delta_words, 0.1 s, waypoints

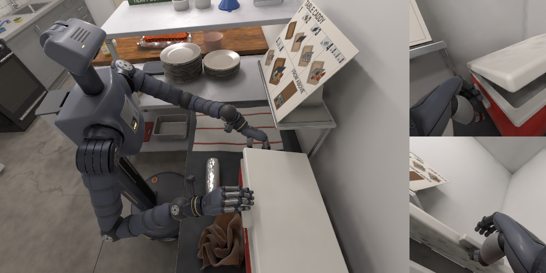R 74 588 214, 97 24 -2, 24 -97 -1, 41, tips 15 20 124, 21 76 125, 4 77 125, -12 77 122, -27 79 109. L 169 699 437, 14 88 -46, -95 26 19, 23, tips 7 -21 126, 21 -59 125, 4 -59 125, -12 -59 122, -28 -61 109. Base. Camera 848, -7 78 62, 100 9 0

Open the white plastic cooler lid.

R right 8 up 19 tipright 2 close 2t501502500i500499500m500500500r500501500l500500500 L left 6 up 9 away 5 ccw 1 close 9t507488499i500501500m500500500l500500500 B500500500
